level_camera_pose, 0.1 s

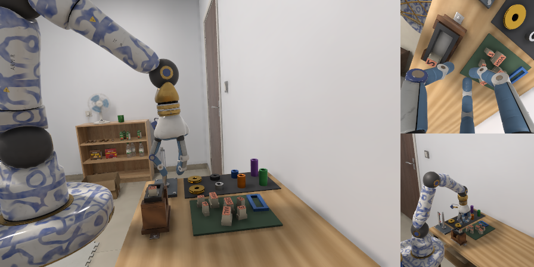R -75 194 553, 5 100 1, 99 -5 16, 23, tips 0 -34 147, 11 6 146, -11 6 146. Base. Camera 340, -1 18 98, 100 6 0
R481549388505600501599495516023t500500500i500500500m500500500 B500500500

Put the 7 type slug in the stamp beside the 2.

R490555395510600501598490520023
